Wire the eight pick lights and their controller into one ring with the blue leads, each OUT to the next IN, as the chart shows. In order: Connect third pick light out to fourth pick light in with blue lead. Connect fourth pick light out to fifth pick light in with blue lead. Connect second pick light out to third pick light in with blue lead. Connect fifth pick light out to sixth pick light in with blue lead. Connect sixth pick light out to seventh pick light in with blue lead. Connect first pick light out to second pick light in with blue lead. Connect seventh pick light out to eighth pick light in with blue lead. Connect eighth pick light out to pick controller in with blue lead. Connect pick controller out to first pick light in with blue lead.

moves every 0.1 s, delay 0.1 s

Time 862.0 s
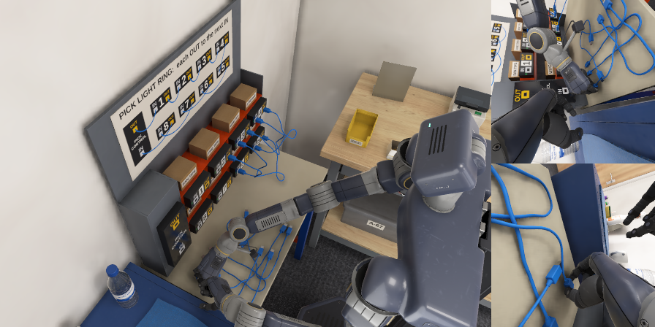C549 R465814394444582514475499403004t516533624i517560626m507545563r490544556l478542551e569754438 L472783363429570500501501400014t515474624i515433626m506457574r490460566l478461559e572779325

Rt500497500i499503500
Rt500494500i499506500m500500502r500499501l500499501
Rt500492500i499509500r500497503l501498505
Rt500493500i499510500m500499507r500499505l500499503
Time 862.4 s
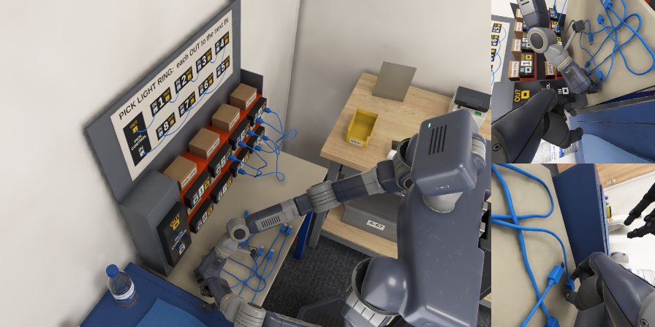C549 R466815394444582514475499403010t515529624i515563625m507545564r490543556l478542551e569755438 L472783363429570500501501400014t515474624i515433626m506457574r490460566l478461559e572779325

Rt500494500i499508500m500499504r500497505l501498505
Rm500499507r500499506l500500503
Rt501499501m499500506r500499506l501499505
Rt501505500i501496500r500500504
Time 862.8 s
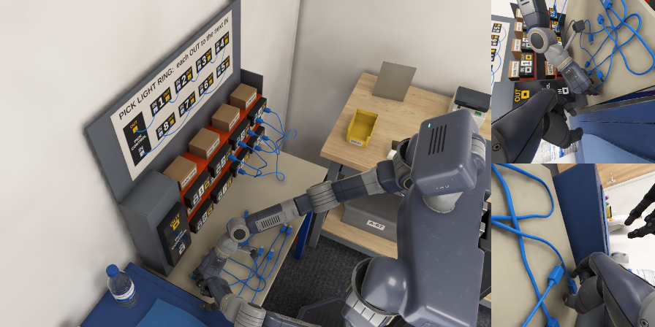C549 R466815394444582514475500403020t514523624i514573625m507543571r490540563l478540557e569755437 L472783363429570500501501400014t515474624i515433626m506457574r490460566l478461559e572779325

Rt502511498i502489498m500500499r500501499l501500500
Rt502518496i502483496m500500497r500500497l501500497
R501495500t501511497i501488497
R501484500t499493502i499505502m500500503r500500502l500499502
